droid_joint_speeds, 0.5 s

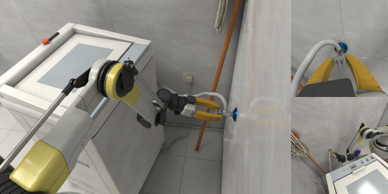R joints -29 82 156 -66 66 79, 762 157 662, 76 -53 -38, -58 -82 0, 40. Torso joints 24. Camera 233 -322 1494, 27 65 -71, 85 -50 -14

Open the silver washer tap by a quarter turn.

[0.00, 0.00, 0.00, 0.00, -0.01, -0.06, 0.81, 0.000]
